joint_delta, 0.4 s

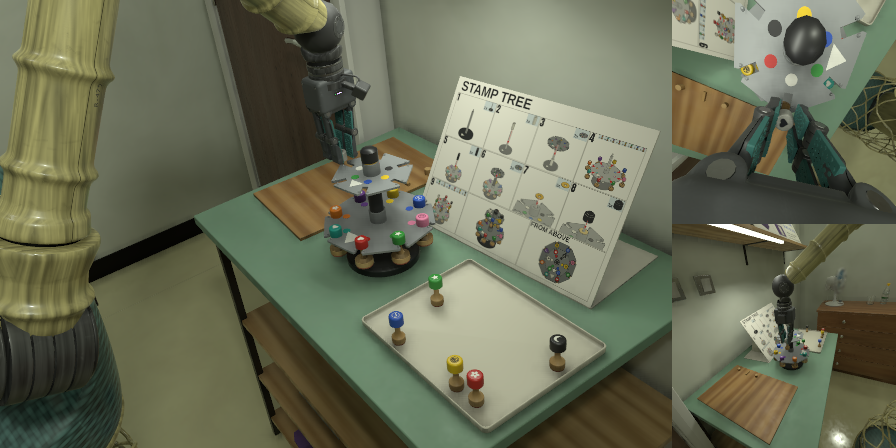R joints 155 0 15 105 -9 -51 115, 697 -93 214, 0 -1 -100, -100 9 0, 20. Torso joints 498. Base. Camera -14 -983 779, 51 67 -54, 73 -67 -15

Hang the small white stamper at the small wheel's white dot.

R504510483507493504486481 B500500500
